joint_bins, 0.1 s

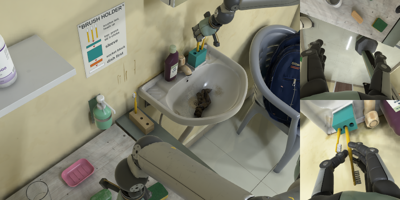R joints 115 51 -122 90 -65 -17 69, 687 -438 289, 49 -30 -82, 54 84 2, 7, tips 0 -12 145, 23 4 145, 0 12 148, -23 5 145. L joints -18 133 9 109 -62 33 -142, 460 446 338, 0 0 -100, 0 -100 0, 126, tips 0 76 145, 23 -74 147, 0 -74 147, -23 -74 147. Torso joints 859. Base. Camera 233 755 1259, 34 -57 -75, -85 -53 1

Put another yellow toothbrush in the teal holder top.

124 129 128 128 132 125 127 0 128 128 128 128 128 128 128 128 128 128 128 128 128 128 128 128 128 128 128 255 128 128 128 128 128 128 128 128 128 128 128 128 128 128 128 128
